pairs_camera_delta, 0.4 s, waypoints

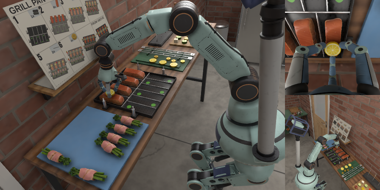R -164 -18 1066, -1 75 67, -83 36 -41, 42, tips 0 -28 146, 26 14 147, -25 15 146. Base. Camera 692, -10 -78 -62

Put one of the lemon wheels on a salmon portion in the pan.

position x=+1 y=+9 z=+7 rotation rx=+0.1 ry=-0.1 rz=+0.2 grip=-15 thumb thumb_x=+0 thumb_y=+5 thumb_z=-1 index index_x=-7 index_y=-4 index_z=-2 middle middle_x=+5 middle_y=-5 middle_z=-2 | base forward=+0 left=+0 turn_left=+0.0
